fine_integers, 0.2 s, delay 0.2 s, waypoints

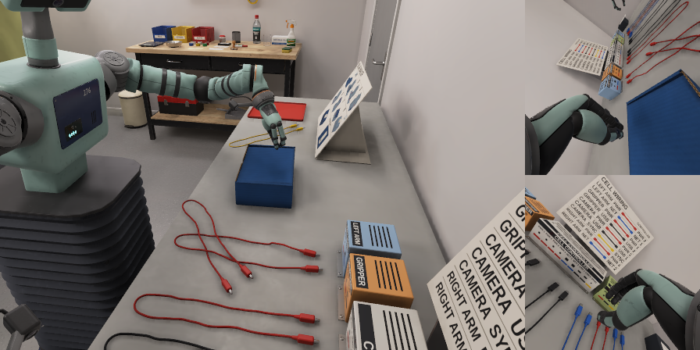R 545 -670 184, 27 -4 -96, 95 -12 27, 22, tips 13 22 104, 18 57 105, 3 57 105. L 612 87 145, 25 -2 -97, -51 85 -15, 0, tips 12 -35 105, 18 -42 105, 4 -43 105. Base. Camera 653 -748 532, -8 86 -50, 99 10 1
54527,-67005,18423,21931,19242,2607,2220,1263,2189,10434,1766,5657,10514,321,5680,10520,61176,8731,14470,-7900,27886,-1242,0,1190,-3488,10458,1803,-4191,10545,360,-4252,10486,0,0,0

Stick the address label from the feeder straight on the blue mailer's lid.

54562,-67157,18277,21926,19274,2737,2238,1259,2148,10454,1767,5671,10577,323,5608,10534,61210,8586,14452,-7896,27885,-1201,0,1305,-3885,10350,1806,-3991,10445,366,-4189,10463,355,-11153,4
